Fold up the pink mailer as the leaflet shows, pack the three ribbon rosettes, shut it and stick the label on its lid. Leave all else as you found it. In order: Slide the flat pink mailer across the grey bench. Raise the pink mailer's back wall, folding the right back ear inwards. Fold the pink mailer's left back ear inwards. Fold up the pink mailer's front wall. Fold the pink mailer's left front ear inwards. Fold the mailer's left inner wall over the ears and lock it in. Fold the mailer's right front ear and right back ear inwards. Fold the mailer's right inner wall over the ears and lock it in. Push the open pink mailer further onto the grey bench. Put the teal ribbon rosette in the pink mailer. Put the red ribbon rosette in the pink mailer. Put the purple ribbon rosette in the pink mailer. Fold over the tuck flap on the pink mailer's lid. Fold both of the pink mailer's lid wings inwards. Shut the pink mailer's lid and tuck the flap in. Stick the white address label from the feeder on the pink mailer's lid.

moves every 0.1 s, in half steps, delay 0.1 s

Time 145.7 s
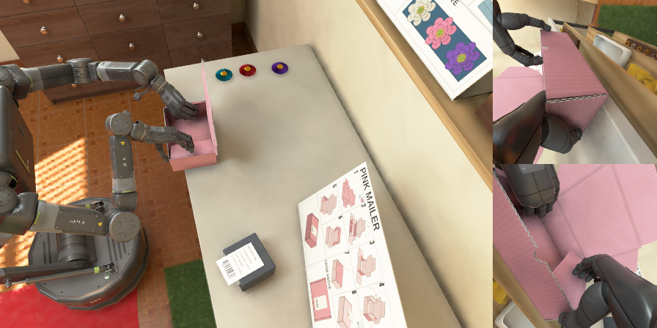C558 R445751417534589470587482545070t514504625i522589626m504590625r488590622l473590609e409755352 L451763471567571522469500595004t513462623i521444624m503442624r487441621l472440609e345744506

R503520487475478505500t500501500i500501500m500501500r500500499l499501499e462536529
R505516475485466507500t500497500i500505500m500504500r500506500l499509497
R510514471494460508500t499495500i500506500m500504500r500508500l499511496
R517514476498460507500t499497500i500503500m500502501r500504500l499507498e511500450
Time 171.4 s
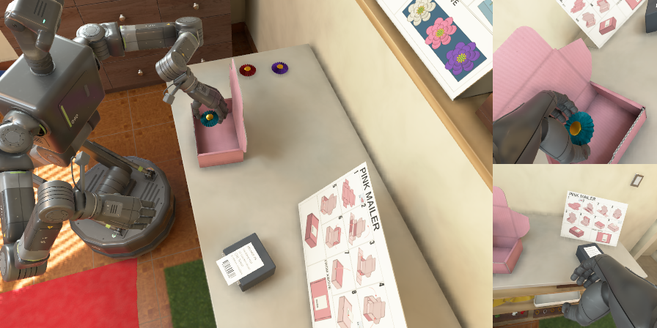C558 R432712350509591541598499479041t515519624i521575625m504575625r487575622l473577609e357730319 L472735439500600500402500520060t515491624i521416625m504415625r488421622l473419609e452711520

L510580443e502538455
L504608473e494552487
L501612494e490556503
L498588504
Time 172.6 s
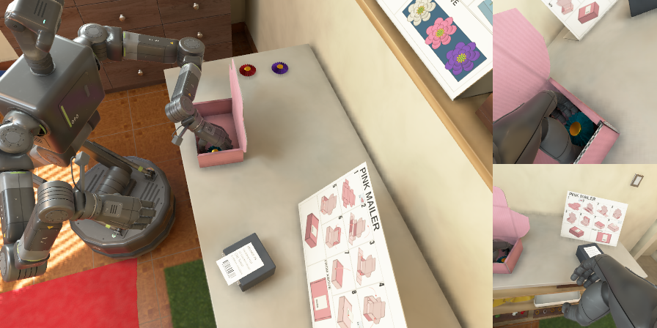C558 R432712350509591541598499479041t515519624i521575625m504575625r487575622l473577609e357730319 L475764426500600500402500520062t515492624i521416625m504415625r488421622l473419609e451725510

Lt500505500i500494500m500495500r500493500l500493500
Lt500506500i500493500m500493500r500487500l500490499
hold
Ll500496499
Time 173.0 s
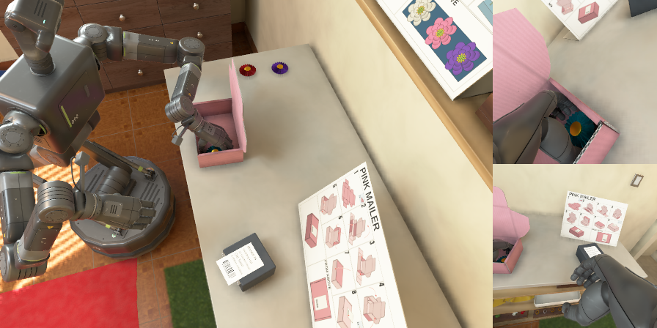C558 R432712350509591541598499479041t515519624i521575625m504575625r487575622l473577609e357730319 L475764426500600500402500520072t514497625i521410626m504410625r488413622l473410609e451725510

Ll500498499
L500486503
L500468503
L498436501
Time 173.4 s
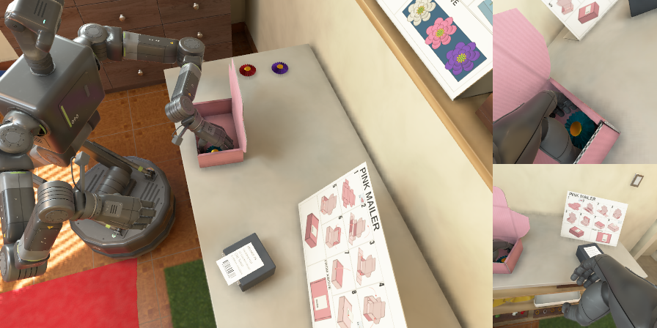C558 R432712350509591541598499479041t515519624i521575625m504575625r487575622l473577609e357730319 L475763426500600500402500520077t514500624i521407626m504407625r488406622l473407608e451724510

L498410501t501501500i500498500m500499500r500498500l499496498e511454491
L498390504500496500500e511442488
L496390514500492500500e509442492
L487410547500488500500t500501500e503452523
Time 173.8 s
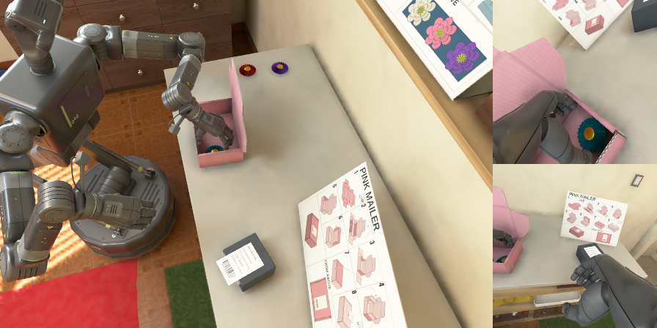C558 R432712350509591541598499480041t515519624i521575625m504575625r487575622l473577609e357730319 L475747426500600500402500519079t515500624i521406626m504406625r488405622l473408608e453716508

L481442583500488500500e495448569
L478468612500488500500e483446605
L476488618500490500500e472464611
L473498621501490502500e462488609
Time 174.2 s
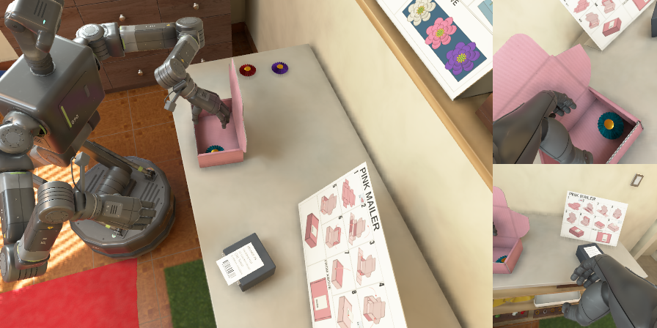C558 R432712350509591541598499479041t515519624i521575625m504575625r487575622l473577609e357730319 L472734439501600500401501511080t515501624i521406626m504406625r488405622l473408608e452705519

L471500619501490502500e454498608
L473498615500488500500
L474500617500488500500
L474500617501490502500
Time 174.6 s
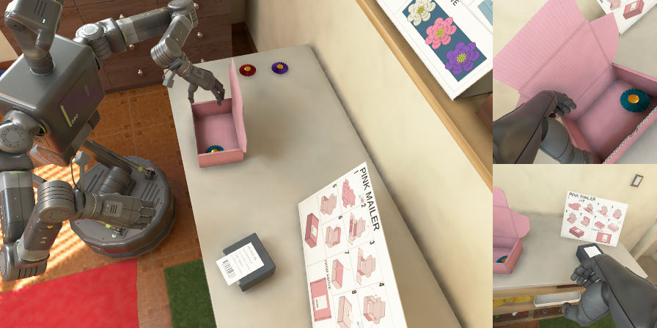C558 R432712350509591541598499479041t515519624i521575625m504575625r487575622l473577609e357730319 L467734463501600500400501504080t515501624i521406626m504406625r488405622l473408608e443704542

L477500620501490502500
L493500617501490502500
L513504614500488500500
L544508601500488500500
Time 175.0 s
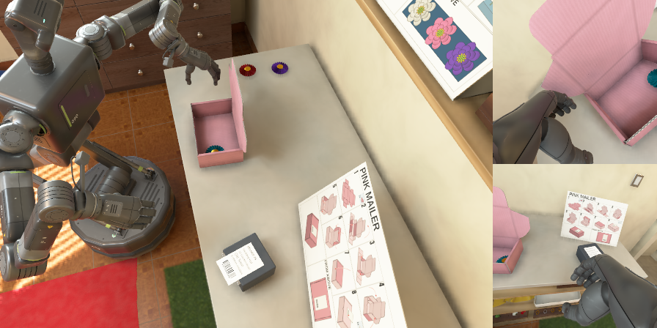C558 R432712350509591541598499479041t515519624i521575625m504575625r487575622l473577609e357730319 L464734490500600500400500496080t515501624i521406626m504406625r488405622l473408608e421704566

L569512591500488500500
L583512582500490500500
L587512581502490499500
L587512581502488499500
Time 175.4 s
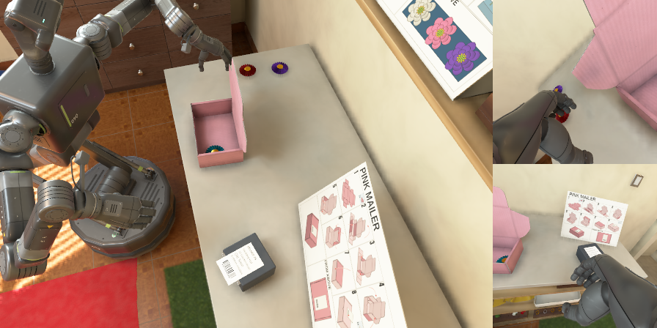C558 R432712350509591541598499479041t515519624i521575625m504575625r487575622l473577609e357730319 L475736506500600500401500489080t515501624i521406626m504406625r488405622l473408608e413704571

L586514579502488499500
L588514578500488500500
L585512575499490498500
L572510562500490497500
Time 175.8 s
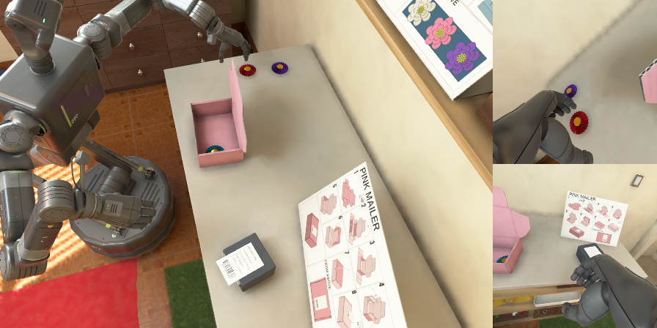C558 R432712350509591541598499479041t515519624i521575625m504575625r487575622l473577609e357730319 L495740524499600500402499480080t515501624i521406626m504406625r488405622l473408608e413706571

L551506543
L526502522502496499500
L508498506
hold
